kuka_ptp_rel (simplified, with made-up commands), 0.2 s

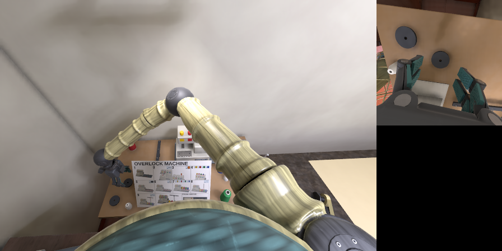R joints 89 -12 55 83 96 61 -157, 574 284 86, -4 -10 -99, 94 -34 0, 80. Torso joints 831. Base. Head -13 46. Camera 129 -18 921, 68 -16 -72, -22 -97 0

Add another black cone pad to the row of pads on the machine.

PTP_REL {A1 -2.22, A2 -0.76, A3 -1.14, A4 -2.26, A5 -0.94, A6 -0.83, A7 -0.51}
